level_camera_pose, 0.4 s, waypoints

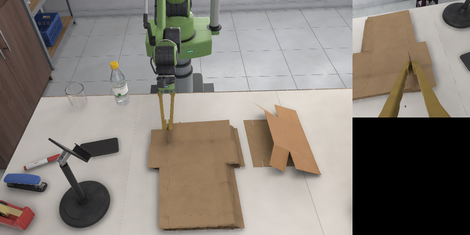R -72 817 744, -1 79 -61, -100 -4 -3, 0. Camera 917, -3 72 69, 100 5 0
R482704436499579439400496497000

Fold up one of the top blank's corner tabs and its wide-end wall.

R482705430498594465400497496000
